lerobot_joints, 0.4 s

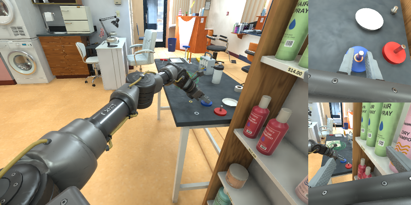R joints 143 24 -94 138 -71 -41 -9, 498 -51 360, 90 44 -7, 44 -85 28, 110. L joints 92 23 -102 28 -37 38 -108, 840 278 27, 55 -56 -62, -71 -70 0, 25. Torso joints 539. Camera 119 57 438, 66 54 -53, 64 -77 0
{"right_j1.pos": 143.1, "right_j2.pos": 23.9, "right_j3.pos": -94.5, "right_j4.pos": 137.6, "right_j5.pos": -70.8, "right_j6.pos": -41.4, "right_j7.pos": -9.1, "right_grip.pos": 100, "left_j1.pos": 92.3, "left_j2.pos": 22.6, "left_j3.pos": -102.2, "left_j4.pos": 27.6, "left_j5.pos": -36.9, "left_j6.pos": 38.0, "left_j7.pos": -107.8, "left_grip.pos": 23, "t1.pos": 539.4}

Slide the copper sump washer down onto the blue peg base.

{"right_j1.pos": 143.1, "right_j2.pos": 23.8, "right_j3.pos": -94.5, "right_j4.pos": 137.7, "right_j5.pos": -70.9, "right_j6.pos": -41.4, "right_j7.pos": -9.0, "right_grip.pos": 100, "left_j1.pos": 93.2, "left_j2.pos": 22.9, "left_j3.pos": -102.2, "left_j4.pos": 28.3, "left_j5.pos": -37.6, "left_j6.pos": 37.9, "left_j7.pos": -107.7, "left_grip.pos": 23, "t1.pos": 539.5}
